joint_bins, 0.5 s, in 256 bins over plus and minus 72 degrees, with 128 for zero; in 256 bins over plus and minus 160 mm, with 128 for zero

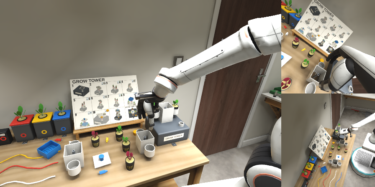R joints -34 -6 131 -43 28 45, 486 243 188, 0 -1 -100, 98 18 0, 88, tips 21 12 177, 34 121 178, 9 121 178, -14 57 93, -30 55 84. Torso joints 506. Base. Camera -140 394 616, 90 -17 -39, -17 -98 3

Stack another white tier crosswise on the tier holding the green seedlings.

128 136 132 108 118 155 166 128 128 128 128 128 128 128 128 128 128 128 128 128 128 128 128 128 128 128
